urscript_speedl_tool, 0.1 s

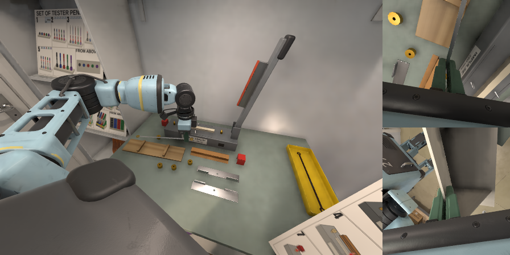R 398 205 -72, -47 87 -16, 82 50 28, 3. L -21 406 423, 1 100 0, 8 0 100, 5. Base. Head 37 39. Camera 486, 0 63 78, 100 0 0

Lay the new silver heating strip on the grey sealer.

speedl(in_tool([0.000, 0.000, 0.000, 0.00, 0.00, 0.00]), a=5) # right
rq_move(254) # right
speedl(in_tool([-0.211, 0.054, -0.034, -0.02, 0.02, 0.35]), a=5) # left
rq_move(255) # left
set_base([0.000, 0.000, 0.00])
set_head([0.00, 0.00])
